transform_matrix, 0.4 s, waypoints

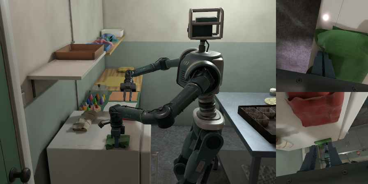R 486 -175 128, 0 77 -64, -100 0 0, 28. L 499 262 14, 1 -1 -100, 2 -100 1, 2. Base. Camera 291 1581 773, 6 -95 -32, -100 -7 0
right matrix: 0.002 -1.000 -0.004 0.486 -0.641 -0.004 0.768 -0.175 -0.768 0.001 -0.641 0.128; gripper: 0.028
left matrix: 1.000 0.024 0.007 0.499 0.024 -1.000 -0.010 0.262 0.006 0.010 -1.000 0.014; gripper: 0.002
base: 0.000 0.000 0.000

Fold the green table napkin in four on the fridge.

right matrix: 0.000 -1.000 -0.006 0.487 -0.638 -0.005 0.770 -0.175 -0.770 0.004 -0.638 0.128
left matrix: 1.000 0.022 -0.004 0.499 0.021 -1.000 -0.018 0.260 -0.004 0.018 -1.000 0.016; gripper: 0.000
